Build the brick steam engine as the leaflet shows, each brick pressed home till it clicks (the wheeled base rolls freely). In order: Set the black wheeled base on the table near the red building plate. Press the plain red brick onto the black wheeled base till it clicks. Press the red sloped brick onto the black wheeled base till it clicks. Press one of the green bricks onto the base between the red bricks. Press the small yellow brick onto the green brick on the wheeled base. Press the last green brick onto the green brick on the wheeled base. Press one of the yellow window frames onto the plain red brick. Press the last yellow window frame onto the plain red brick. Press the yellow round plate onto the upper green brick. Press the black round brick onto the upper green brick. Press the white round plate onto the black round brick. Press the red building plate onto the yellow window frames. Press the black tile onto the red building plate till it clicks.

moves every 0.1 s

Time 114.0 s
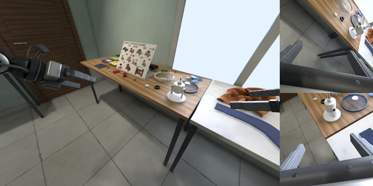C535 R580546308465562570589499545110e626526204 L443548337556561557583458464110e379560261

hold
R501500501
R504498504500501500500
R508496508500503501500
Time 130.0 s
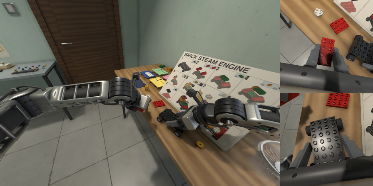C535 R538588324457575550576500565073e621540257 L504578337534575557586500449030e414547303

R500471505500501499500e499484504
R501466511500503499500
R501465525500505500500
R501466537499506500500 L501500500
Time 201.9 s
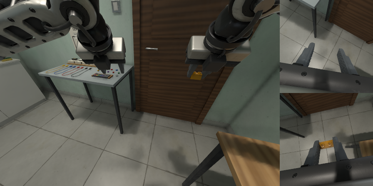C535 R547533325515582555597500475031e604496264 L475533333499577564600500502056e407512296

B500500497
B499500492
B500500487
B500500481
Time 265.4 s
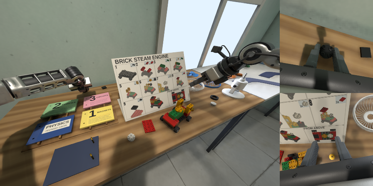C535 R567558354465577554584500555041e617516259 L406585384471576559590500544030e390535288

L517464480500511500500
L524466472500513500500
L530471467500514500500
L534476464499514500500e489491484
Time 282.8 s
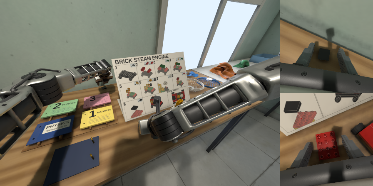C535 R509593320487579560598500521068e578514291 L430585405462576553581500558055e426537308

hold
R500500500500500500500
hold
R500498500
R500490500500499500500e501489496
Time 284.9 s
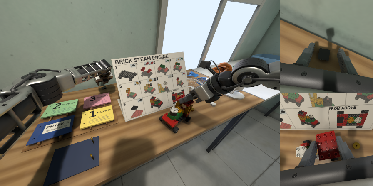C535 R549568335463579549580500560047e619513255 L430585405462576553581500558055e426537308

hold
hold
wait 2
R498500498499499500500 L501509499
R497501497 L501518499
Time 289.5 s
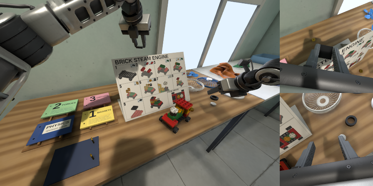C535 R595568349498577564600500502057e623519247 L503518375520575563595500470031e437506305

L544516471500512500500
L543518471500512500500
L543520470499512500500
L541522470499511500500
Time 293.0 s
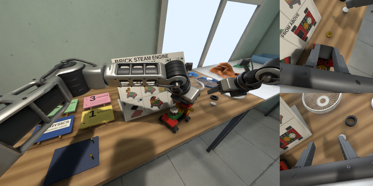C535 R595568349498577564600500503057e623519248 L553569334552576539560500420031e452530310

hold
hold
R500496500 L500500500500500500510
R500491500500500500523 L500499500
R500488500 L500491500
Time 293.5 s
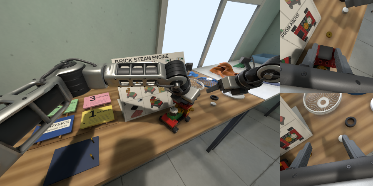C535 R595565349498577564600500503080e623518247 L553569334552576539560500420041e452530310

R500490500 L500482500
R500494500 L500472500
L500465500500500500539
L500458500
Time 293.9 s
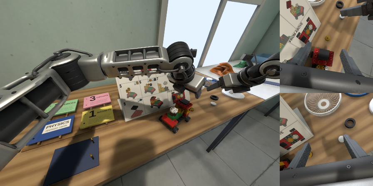C535 R595563349498577564600500502080e623517247 L553555334552576539560500420080e452524310

L500454500
L501456499499500501500
L501461499
L500470500
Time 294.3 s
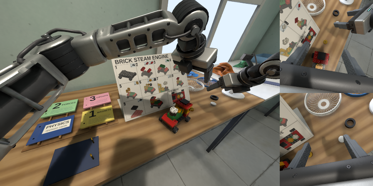C535 R595563349498577564600500502080e623517247 L553537334551577539560500420080e455515307

L500478501
L500488501
L500496500
hold
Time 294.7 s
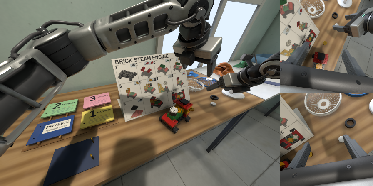C535 R595563349498577564600500503080e623517247 L553533334551577539560500420080e456512306

hold
hold
hold
hold
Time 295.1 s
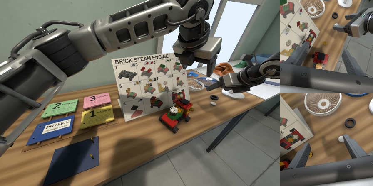C535 R595563349498577564600500503080e623517247 L553533334551577539560500420080e456512306

hold
hold
hold
hold
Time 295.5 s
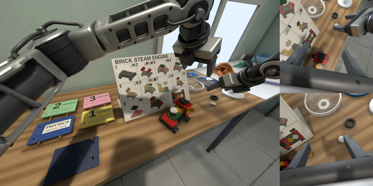C535 R595563349498577564600500503080e623517247 L553533334551577539560500420080e456512306

done
